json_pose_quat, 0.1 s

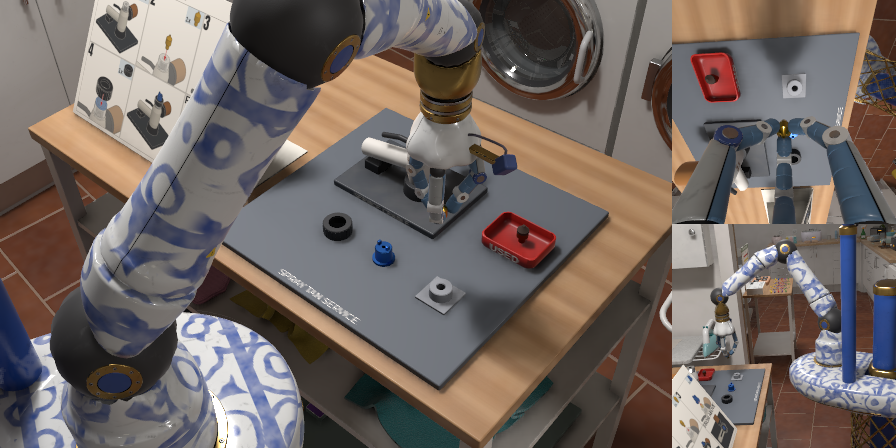R 484 156 999, 0 0 -100, -99 15 0, 12, tips 0 -14 146, 12 7 146, -11 7 146. Base. Camera 88 -527 1699, 25 69 -68, 92 -39 -5
{"arm": {"position": [0.484, 0.156, 0.999], "rotation": [0.001, 0.652, -0.758, 0.002], "gripper": 0.012, "thumb": [0.000, -0.014, 0.146], "index": [0.012, 0.007, 0.146], "middle": [-0.011, 0.007, 0.146]}, "base": [0.000, 0.000, 0.000]}

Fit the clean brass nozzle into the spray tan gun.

{"arm": {"position": [0.498, 0.192, 1.030], "rotation": [0.000, 0.675, -0.738, 0.002], "gripper": 0.000, "thumb": [0.000, -0.006, 0.142], "index": [0.002, 0.001, 0.140], "middle": [-0.001, 0.001, 0.141]}}
